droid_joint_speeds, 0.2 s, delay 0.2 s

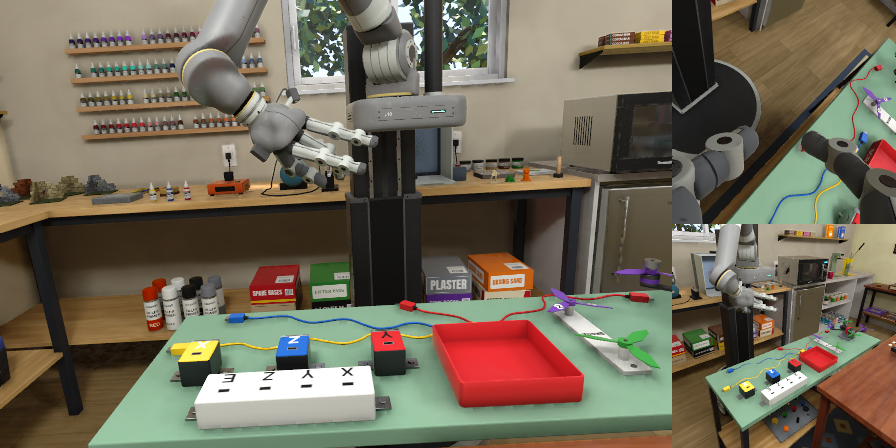R joints 40 47 -7 101 -6 95 -131, 377 -204 264, -25 70 -67, 79 54 27, 37, tips 0 -34 176, 30 124 157, 0 26 178, -30 124 157. Torso joints 916. Base. Camera 1178 -261 354, -97 8 -23, 10 99 -6

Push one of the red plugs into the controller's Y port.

[-0.66, 0.12, 0.02, -0.12, -0.48, -0.12, 0.04, 0.87, 0.000, 0.009, 0.002, 0.000, 0.002, -0.002, 0.000, 0.024, 0.009, 0.000, 0.002, -0.002, 0.000, 0.000, 0.000, 0.00]
